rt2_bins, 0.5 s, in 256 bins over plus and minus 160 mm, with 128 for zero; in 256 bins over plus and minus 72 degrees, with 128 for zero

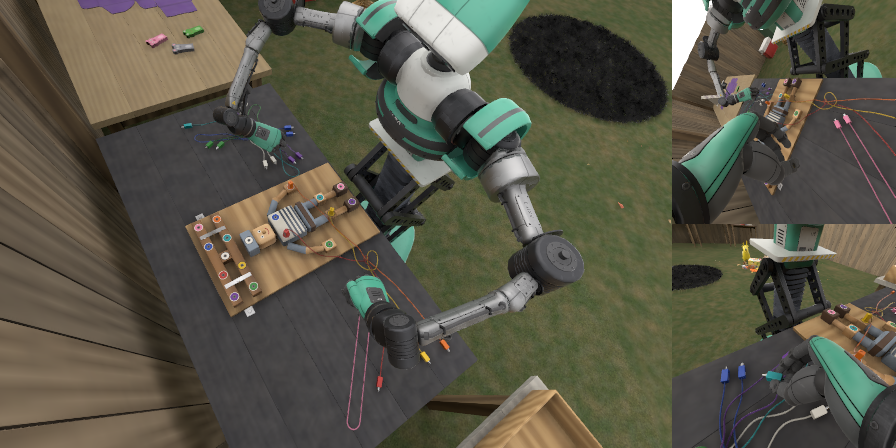R 325 -296 47, -40 -30 -86, -60 80 0, 3, tips 21 34 125, 21 59 126, 5 45 116, -9 33 67, -20 34 60. L 461 336 222, 17 -11 -98, 52 86 0, 9, tips 21 -30 124, 21 -63 125, 5 -44 116, -9 -33 67, -20 -34 60. Base. Camera 671 409 928, -34 -33 -88, -83 55 12

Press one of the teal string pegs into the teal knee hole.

0 124 186 186 159 92 167 255 130 131 128 129 125 127 128 128 128 128 128 128 128 128 128 128 128 128 128 128 128 230 128 128 128 128 128 128 128 128 128 128 128 128 128 128 128 128 128 128
